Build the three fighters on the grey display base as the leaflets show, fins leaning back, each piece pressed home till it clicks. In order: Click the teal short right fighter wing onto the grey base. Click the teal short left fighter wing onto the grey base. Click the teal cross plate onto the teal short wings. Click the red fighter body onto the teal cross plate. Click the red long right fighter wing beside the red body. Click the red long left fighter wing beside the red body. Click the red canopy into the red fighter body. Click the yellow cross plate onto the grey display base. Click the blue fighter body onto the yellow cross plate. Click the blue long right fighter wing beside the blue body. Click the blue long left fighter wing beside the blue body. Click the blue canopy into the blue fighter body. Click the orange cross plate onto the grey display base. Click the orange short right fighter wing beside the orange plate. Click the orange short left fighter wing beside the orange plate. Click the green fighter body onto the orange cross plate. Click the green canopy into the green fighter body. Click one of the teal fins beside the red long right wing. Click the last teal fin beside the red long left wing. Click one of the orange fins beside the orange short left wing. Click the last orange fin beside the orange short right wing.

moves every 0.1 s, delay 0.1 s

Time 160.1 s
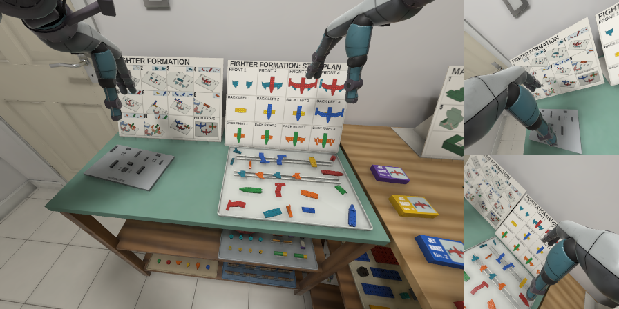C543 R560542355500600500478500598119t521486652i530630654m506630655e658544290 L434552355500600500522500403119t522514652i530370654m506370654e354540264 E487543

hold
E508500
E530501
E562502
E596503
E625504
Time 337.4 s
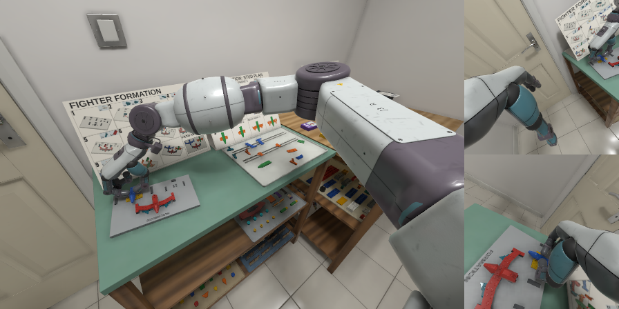C535 R423609347501600500408501460001t524542634i527573636m508555579e556535363 L380554258500600500556500417119t522514652i530370654m506370654e361540133 E466536

hold
hold
hold
hold
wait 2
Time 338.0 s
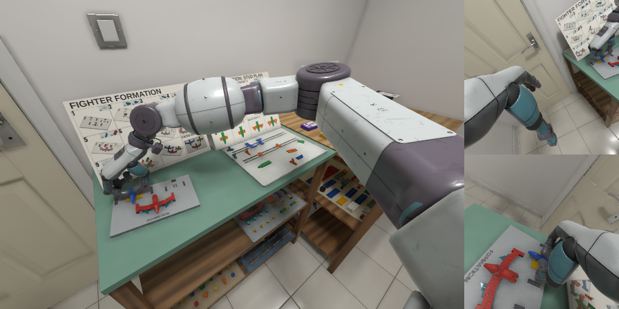C535 R423609347501600500408501460001t524542634i527573636m508555579e556535363 L380554258500600500556500417119t522514652i530370654m506370654e361540133 E466536

R501501501498497503500
R502502501496495505500
R502504501496496504500
R500504500
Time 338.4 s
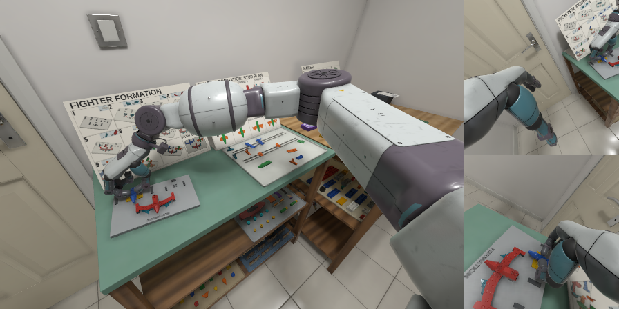C535 R424610347496600497410496456001t524542634i527573636m508555579e558539363 L380554258500600500556501417119t522514652i530370654m506370654e361540133 E466536

R499504500
R500504500
R501503500
R501502500
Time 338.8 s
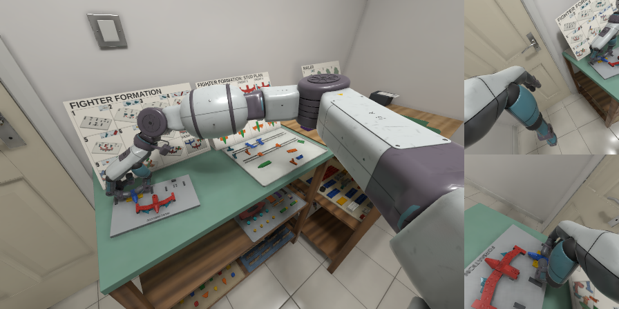C535 R424611347496600496411495456001t524543633i527573636m508555579e559541363 L380554258500600500556501417119t522514652i530370654m506370654e361540133 E466536

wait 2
R500502499
R499502500
hold
R500501501
hold
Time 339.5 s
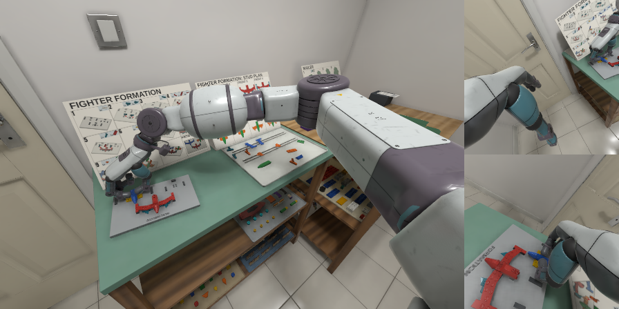C535 R423611347496600496411495456001t524543633i527573636m508555579e558541363 L380554258500600500556501417119t522514652i530370654m506370654e361540133 E466536

R500501500
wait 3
Rt500507497i501493496m500501499
Rt501505498i501495497
Rt500502499i500498499m501500500
R500500500t500499500i500501500m500499501
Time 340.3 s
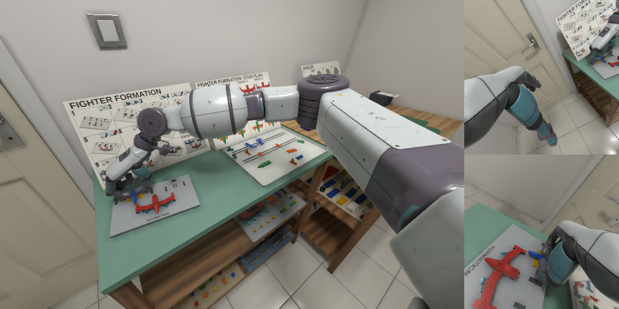C535 R423611347496600496411495456002t524542633i527573636m508556579e558541363 L380554258500600500556501417119t522514652i530370654m506370654e361540133 E466536

R500497500
R500495500t500501499i500498499m499499514
R500496499502501497500t500504498i501496498m500499512e495488500
R501498498504502496500t500506498i501493497m500500505e493481499 Le500499499
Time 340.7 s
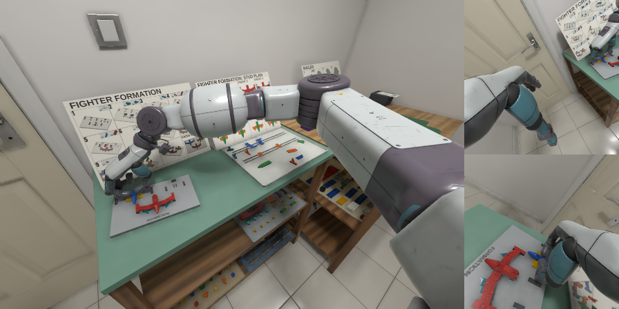C535 R424610347496600496410495456000t524542633i527573636m508554586e559541363 L380554258500600500556500417119t522514652i530370654m506370654e361540133 E466536

R500499498504502497500t500502500i500498500m500501504
Rt500503501i500502501
R501502500
R500502501t500503501
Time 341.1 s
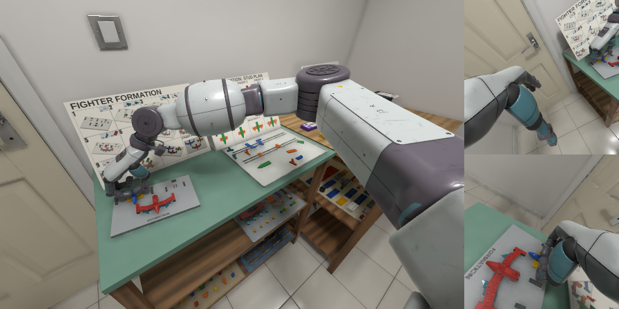C535 R424611347500600501409500458000t524547633i527570635m508554592e557536363 L380554258500600500556500417119t522514652i530370654m506370654e361541133 E466536

R500504501t500504500
R500507500t500504500
R500509500t500500499i500499500m500500499
R501511500t500501499i500496499m500500496
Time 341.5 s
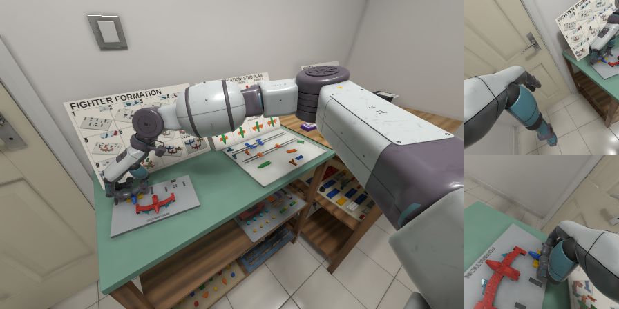C535 R424611347500600501409500458000t524550632i528571634m508555593e557537363 L380554258500600501556501417119t522514652i530370654m506370654e361541133 E466536

R501511500t501503498i501494498
Rm500500496
Rm500500496
Ri500497500m500500496
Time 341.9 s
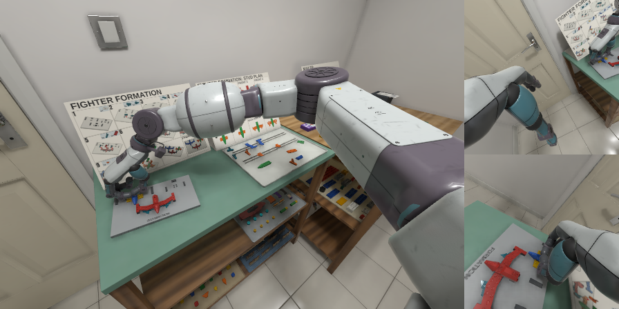C535 R423612347500600500409500458000t525552630i528569633m508555589e556537363 L380554258500600501556501417119t522514652i530370654m506370654e361541133 E466536

Rm500500496
hold
R502508501m500500496
R502505501
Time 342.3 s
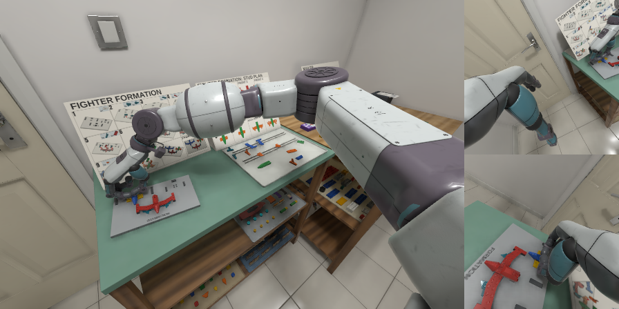C535 R423612347500600500409500458000t524552630i528569633m508555584e556537363 L380554258500600501556501417119t522514652i530370654m506370654e361541133 E466536

R502503501
R502502501t500499501i500499501m500500501
Rt500494502i500502502m500499506
R502503501t499491502i499504502m500500505
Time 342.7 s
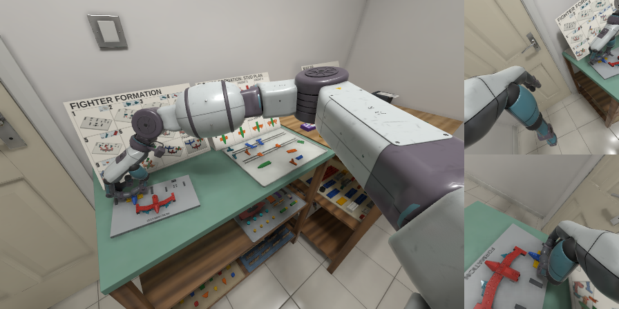C535 R423612347500600500409500458000t525552631i528569633m508555582e556537363 L380554258500600500556500417119t522514652i530370654m506370654e361541133 E466536

Rt500492502i499505502m500497506
Rt500493502m500500507
R501503501t500495502i499505502
R500499500t500495503i499504503
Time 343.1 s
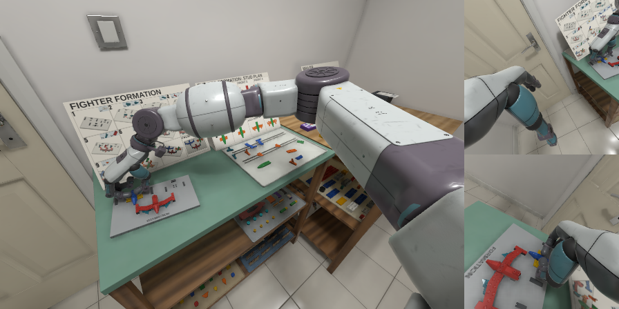C535 R424612347500600500409500458000t524544632i527572634m509553591e557537363 L380554258500600501556501417119t522514652i530370654m506370654e361541133 E466536

R500494500t500499501i499504503m500501501
R500487500t500501500
R501480501t500502499i500499499
R508475505500504500500e511485499
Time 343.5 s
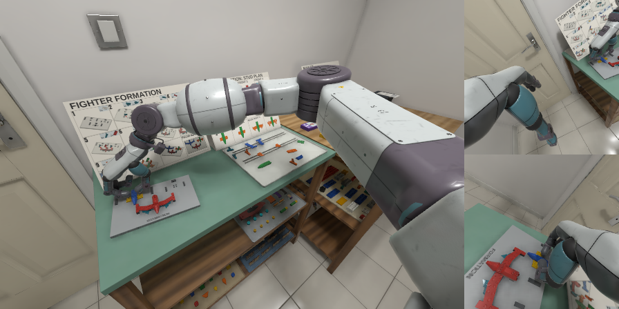C535 R424608347500600500409500458003t524542634i526576636m509554593e557536363 L380554258500600500556500417119t522514652i530370654m506370654e361540133 E466536

R517474511500509500500t500499500i500500499e522480498 Le499500499
R530478520500516500500t500498500i500502500e536480496
R539483527500522500500i500502500e549480493
R545492530499527500500i500501500
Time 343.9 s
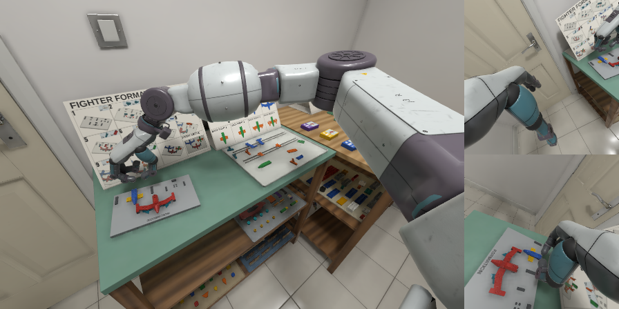C535 R433598353500600501404500473003t524541633i526576636m509554593e566529362 L380554258500600501556501417119t522514652i530370654m506370654e361540133 E466536

R545495530500529500500e551485488
R544501529500530500500e546490488 Le498505502
R540500528501530500500e543491487
R538497526501531500500 Le501496499
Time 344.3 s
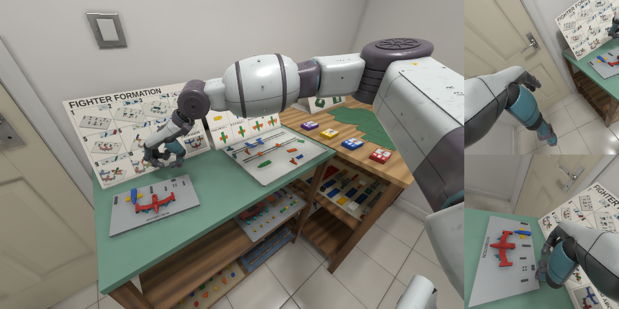C535 R451596365499600500401500515004t524541633i527577636m509554593e588523357 L380554258500600501556501417119t522514652i530370654m506370654e361541133 E466536

R538501524500531500500
R535498524501531500500
R535502524501531499500
R534500524501531499500
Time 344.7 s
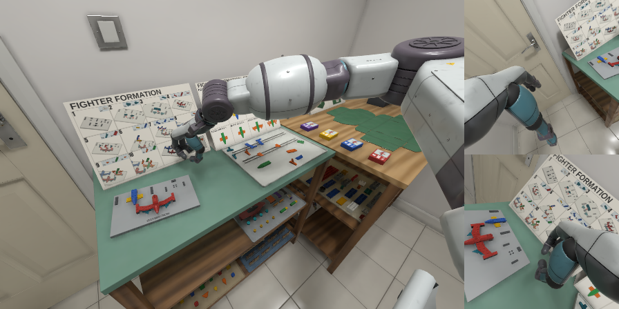C535 R467597375499600500417499556004t524541633i527577636m509554593e601522353 L380554258500600500556500417119t522514652i530370654m506370654e361540133 E466536

R534500523501531499500
R534500522501531499500
R533500522501530499500e508499496
R533500523501530499500e505497497
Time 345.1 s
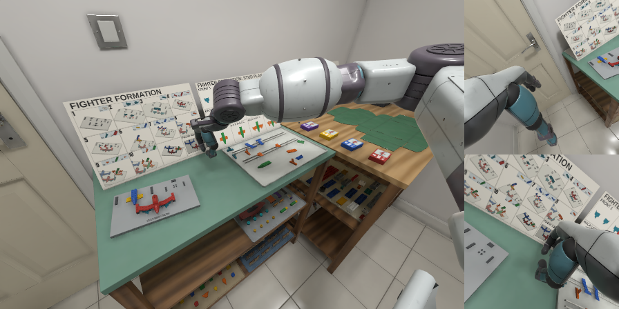C535 R481597385498600500450499587004t524541633i527577636m509554593e609525350 L380554258500600501556501417119t522514652i530370654m506370654e361540133 E466536

R533500523501531498500e502498499
R534500523501531498500e500499500
R534501523501531498500e498499501
R535500524501531498500e498498501
